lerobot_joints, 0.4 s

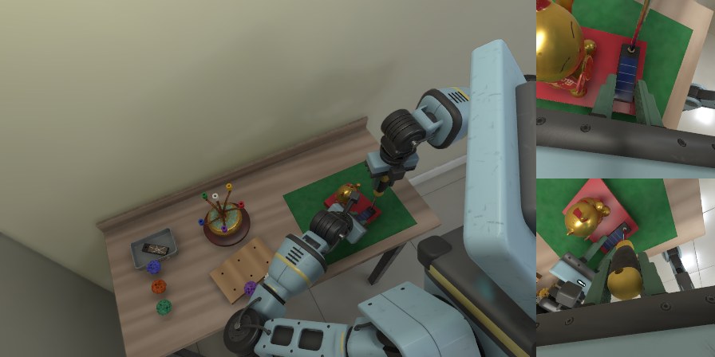R joints 121 9 -86 98 -84 94 -79, 425 35 977, -2 1 -100, -20 -98 0, 33. L joints 64 51 -60 126 -115 54 -13, 411 90 826, 19 -65 -73, -96 -26 -2, 25. Torso joints 404. Base. Camera 86 445 1769, 51 -15 -84, -38 -92 -7
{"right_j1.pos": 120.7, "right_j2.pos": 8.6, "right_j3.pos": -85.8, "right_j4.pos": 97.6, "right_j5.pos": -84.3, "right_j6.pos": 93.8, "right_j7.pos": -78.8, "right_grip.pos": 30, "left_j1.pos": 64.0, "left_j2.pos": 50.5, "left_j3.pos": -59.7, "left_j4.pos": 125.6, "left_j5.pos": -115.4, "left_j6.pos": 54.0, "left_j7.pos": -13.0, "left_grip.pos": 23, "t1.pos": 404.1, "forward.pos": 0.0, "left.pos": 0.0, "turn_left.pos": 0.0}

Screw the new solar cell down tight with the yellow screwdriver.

{"right_j1.pos": 120.3, "right_j2.pos": 9.1, "right_j3.pos": -87.2, "right_j4.pos": 98.3, "right_j5.pos": -85.3, "right_j6.pos": 91.0, "right_j7.pos": -26.7, "right_grip.pos": 14, "left_j1.pos": 63.5, "left_j2.pos": 50.3, "left_j3.pos": -60.1, "left_j4.pos": 124.9, "left_j5.pos": -115.5, "left_j6.pos": 53.6, "left_j7.pos": -13.5, "left_grip.pos": 18, "t1.pos": 407.8, "forward.pos": 0.0, "left.pos": 0.0, "turn_left.pos": 0.0}
